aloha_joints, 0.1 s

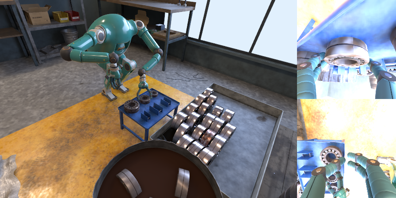R joints 55 90 -14 122 81 -87 -136, 483 -343 450, 0 0 -100, -100 -6 0, 4, tips 0 -11 145, 12 10 147, -12 9 146. L joints 97 30 -85 88 9 -51 -17, 584 -114 279, 56 -42 -71, 60 80 0, 100, tips 0 58 148, 12 -58 149, -12 -58 149. Torso joints 68. Base. Camera 1312 -979 1114, -50 63 -60, 76 65 5
[1.686, 0.516, -1.477, 1.538, 0.149, -0.894, -0.295, 0.79, 0.000, 0.058, 0.148, 0.012, -0.058, 0.149, -0.012, -0.058, 0.149, 0.955, 1.564, -0.238, 2.132, 1.421, -1.519, -2.370, 0.03, 0.000, -0.011, 0.145, 0.012, 0.010, 0.147, -0.012, 0.009, 0.146, 0.068, 0.000, 0.000, 0.000]

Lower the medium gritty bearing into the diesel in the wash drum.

[1.673, 0.504, -1.479, 1.506, 0.133, -0.872, -0.291, 0.62, 0.000, 0.028, 0.147, 0.012, -0.035, 0.149, -0.012, -0.035, 0.149, 0.956, 1.562, -0.240, 2.131, 1.420, -1.519, -2.371, 0.03, 0.000, -0.011, 0.145, 0.012, 0.011, 0.147, -0.012, 0.010, 0.146, 0.068, 0.000, 0.000, 0.000]
